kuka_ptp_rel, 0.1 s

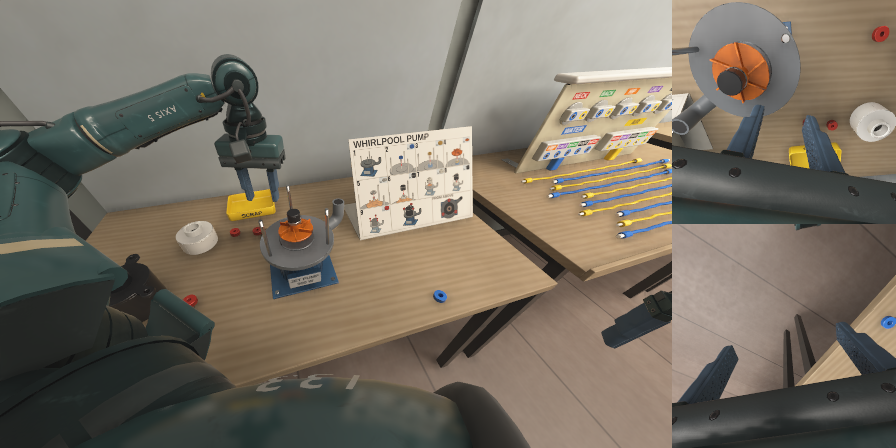R joints -27 133 25 119 -60 65 -138, 383 -279 205, 0 0 -100, 0 100 0, 110. L joints 101 77 -83 112 -82 105 -118, 382 372 236, 0 2 -100, -43 90 1, 44. Torso joints 330. Base. Head 29 41. Camera 103 40 506, 66 36 -66, 48 -88 0

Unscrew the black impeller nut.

R: PTP_REL {A1 -0.01, A2 -0.01, A3 -0.05, A4 0.11, A5 -0.10, A6 -0.11, A7 0.09}
L: PTP_REL {A1 0.24, A2 -2.07, A3 -0.56, A4 0.71, A5 0.31, A6 -1.14, A7 -2.13}
